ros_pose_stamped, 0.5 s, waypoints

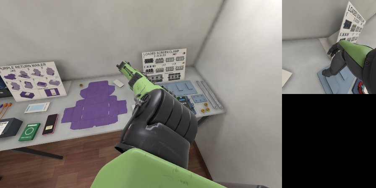R 393 -696 106, 0 0 -100, -39 -92 0, 63, tips 15 8 124, 24 86 125, 6 86 125, -10 40 66. Base. Head -68 53. Camera 79 -70 788, 22 -56 -79, -93 -37 0
pose: {position: {x: 0.3929, y: -0.6960, z: 0.1060}, orientation: {x: -0.980, y: 0.198, z: 0.000, w: 0.001}}
gripper: {position: 0.0631}
thumb: {thumb_x: 0.0151, thumb_y: 0.0079, thumb_z: 0.1243}
index: {index_x: 0.0239, index_y: 0.0862, index_z: 0.1253}
middle: {middle_x: 0.0062, middle_y: 0.0858, middle_z: 0.1249}
ring: {ring_x: -0.0098, ring_y: 0.0402, ring_z: 0.0659}
base: {forward: 0.0000, left: 0.0000, turn_left: 0.000}
head: {pan: -1.191, tilt: 0.918}

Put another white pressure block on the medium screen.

pose: {position: {x: 0.3940, y: -0.6958, z: 0.1049}, orientation: {x: -0.980, y: 0.198, z: 0.003, w: 0.000}}
gripper: {position: 0.0633}
thumb: {thumb_x: 0.0152, thumb_y: 0.0078, thumb_z: 0.1243}
index: {index_x: 0.0239, index_y: 0.0856, index_z: 0.1253}
middle: {middle_x: 0.0062, middle_y: 0.0859, middle_z: 0.1249}
ring: {ring_x: -0.0098, ring_y: 0.0401, ring_z: 0.0660}
base: {forward: 0.1121, left: 0.0035, turn_left: 0.065}
head: {pan: -1.188, tilt: 0.918}
